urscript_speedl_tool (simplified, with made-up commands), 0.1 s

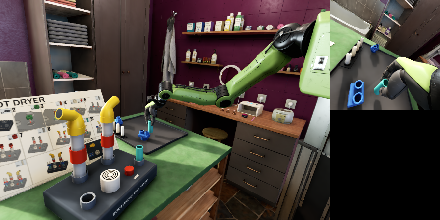R -54 353 901, 0 100 0, -53 0 85, 17, tips 14 29 124, 24 60 126, 6 63 125, -10 42 56. Base. Camera 431, 2 30 96, 100 -7 0

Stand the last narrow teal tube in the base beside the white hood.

speedl(in_tool([0.026, 0.008, -0.189, -0.01, 0.01, 0.18]), a=5)
rq_move(248)
set_thumb([0.000, 0.000, 0.000])
set_index([0.000, 0.000, 0.000])
set_middle([0.000, 0.000, 0.000])
set_ring([0.000, 0.000, 0.000])
set_base([0.000, 0.000, 0.00])
